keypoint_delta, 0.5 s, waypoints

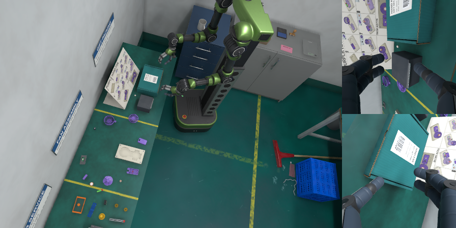R 173 1691 1321, -48 76 -43, -74 -62 -25, 50, tips 0 -34 146, 12 33 147, -12 33 147. L 186 1696 1030, -76 59 26, 56 81 -19, 50, tips 0 34 145, 12 -33 146, -12 -33 146. Base. Camera 2666, 13 89 43, 99 -14 0

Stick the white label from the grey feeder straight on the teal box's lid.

R504497504497500501498499502t500500500i500500500m500500500 L500500500504503499498496501t500500500i500499500m500499500 B500500500
